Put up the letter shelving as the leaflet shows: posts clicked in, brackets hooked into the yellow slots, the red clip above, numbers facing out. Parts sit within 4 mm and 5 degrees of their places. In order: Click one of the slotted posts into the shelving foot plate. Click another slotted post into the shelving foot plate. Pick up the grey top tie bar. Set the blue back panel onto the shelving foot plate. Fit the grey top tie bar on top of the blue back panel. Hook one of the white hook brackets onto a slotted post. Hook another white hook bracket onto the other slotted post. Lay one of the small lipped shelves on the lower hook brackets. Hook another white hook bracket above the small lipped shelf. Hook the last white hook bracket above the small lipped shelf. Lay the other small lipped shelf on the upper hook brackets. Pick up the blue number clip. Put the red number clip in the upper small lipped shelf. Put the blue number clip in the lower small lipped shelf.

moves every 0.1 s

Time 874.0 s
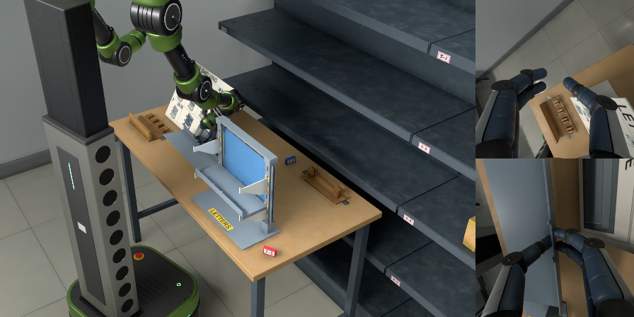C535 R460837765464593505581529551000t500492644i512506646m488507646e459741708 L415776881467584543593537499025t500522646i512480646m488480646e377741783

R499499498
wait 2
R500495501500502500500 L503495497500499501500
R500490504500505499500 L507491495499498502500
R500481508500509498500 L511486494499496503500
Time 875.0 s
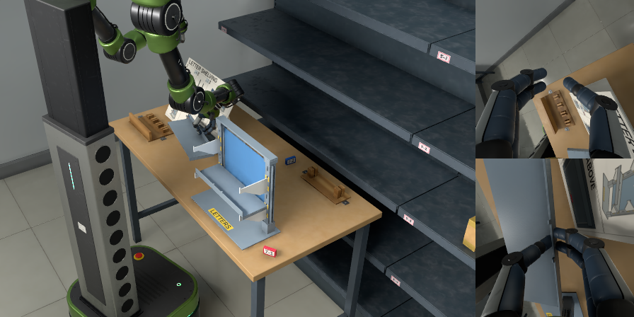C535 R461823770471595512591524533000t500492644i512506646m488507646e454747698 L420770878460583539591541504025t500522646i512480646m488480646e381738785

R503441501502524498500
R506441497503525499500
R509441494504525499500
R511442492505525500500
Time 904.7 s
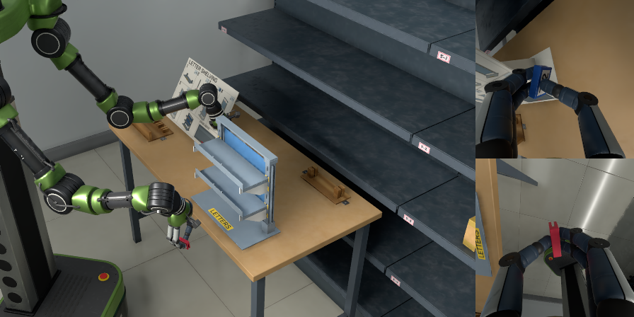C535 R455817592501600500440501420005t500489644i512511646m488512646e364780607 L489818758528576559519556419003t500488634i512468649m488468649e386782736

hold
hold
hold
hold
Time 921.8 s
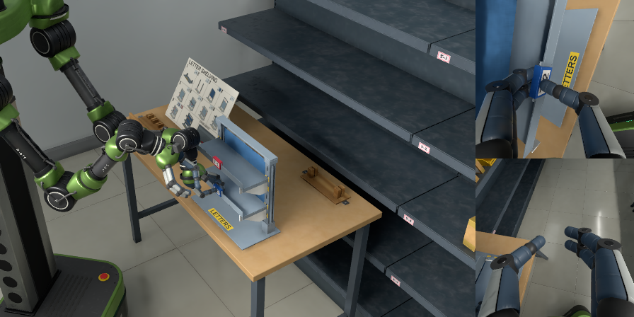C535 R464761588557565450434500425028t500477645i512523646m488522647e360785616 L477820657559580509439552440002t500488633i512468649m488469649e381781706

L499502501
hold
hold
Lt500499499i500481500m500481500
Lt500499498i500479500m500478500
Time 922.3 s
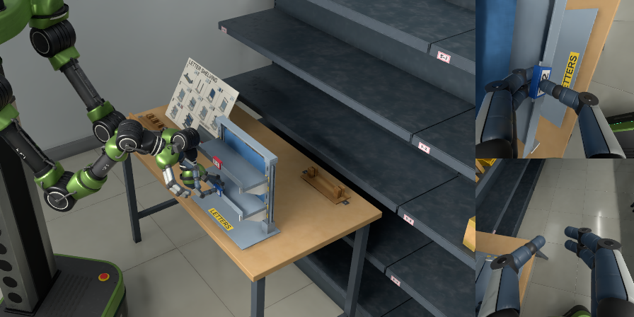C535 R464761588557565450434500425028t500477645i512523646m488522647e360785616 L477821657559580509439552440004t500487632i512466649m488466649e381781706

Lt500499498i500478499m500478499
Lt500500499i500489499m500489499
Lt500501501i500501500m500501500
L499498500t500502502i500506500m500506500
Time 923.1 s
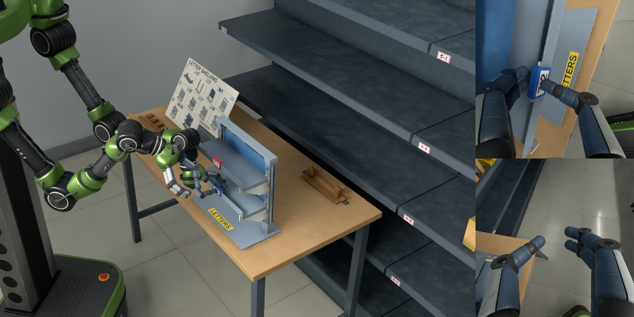C535 R464761588557565450434500425028t500477645i512523646m488522647e360785616 L477821657559580509439552440019t500488634i512452649m488453649e381781706

Lt500498497
Lt500498497
hold
Lt500500499
L498496500t500501501
L496491499
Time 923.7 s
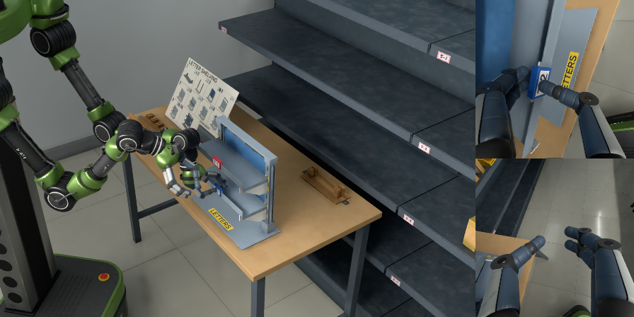C535 R464761588557565450434500425028t500477645i512523646m488522647e360785616 L477821657559580509439552440017t500487631i512453649m488453649e381781706

L489486494
L480484488i500500499m500500499
L468484481m500500498
L457488474i500499499
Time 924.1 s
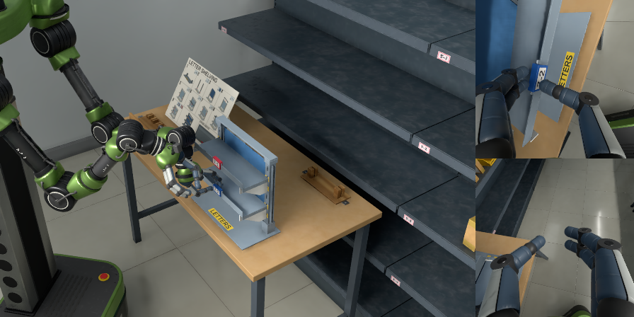C535 R464761588557565450434500425028t500477645i512523646m488522647e360785616 L472816653559580509439552440017t500487632i512453648m488453648e379782705

L446492472i500499499m500500498
L437496476
L432498482
L431500487
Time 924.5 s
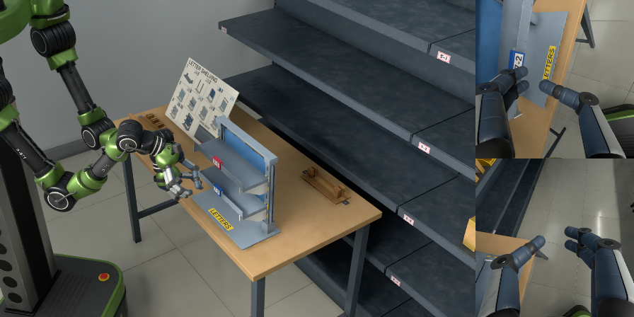C535 R464761588557565450434500425028t500477645i512523646m488522647e360785616 L453814645559580509439552440018t500487632i512452647m488453646e368787705

L435500489
L441500491
L449500492
L458499493
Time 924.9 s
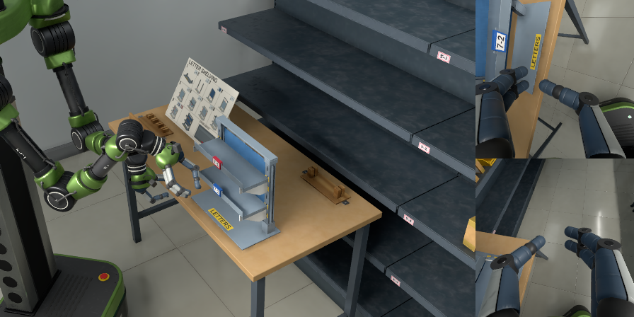C535 R464761588557565450434500425028t500477645i512523646m488522647e360785616 L436814642559580509439552440018t500487632i512452647m488453646e357791708

L469499495
L481499497
hold
hold
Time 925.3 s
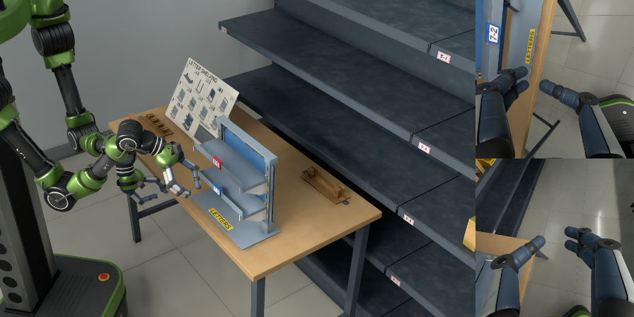C535 R464761588557565450434500425028t500477645i512523646m488522647e360785616 L426814641559580509439552440018t500487632i512452647m488453646e354792709

hold
hold
hold
hold
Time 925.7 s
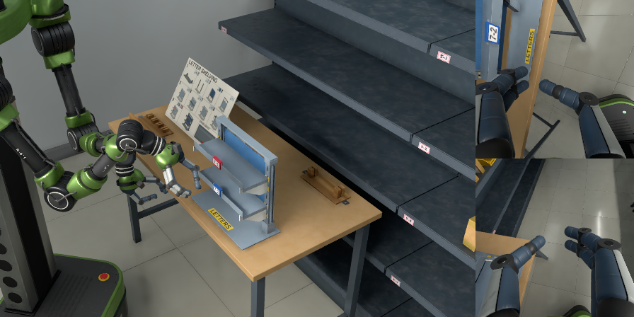C535 R464761588557565450434500425028t500477645i512523646m488522647e360785616 L426815641559580509439552440018t500487632i512452647m488453646e354792709

hold
hold
hold
hold
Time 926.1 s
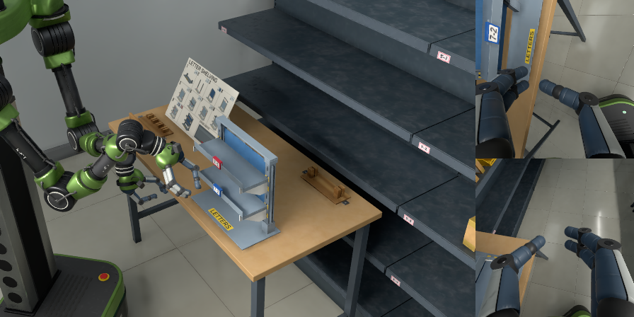C535 R464761588557565450434500425028t500477645i512523646m488522647e360785616 L426814641559580509439552440018t500487632i512452647m488453646e354792709

done
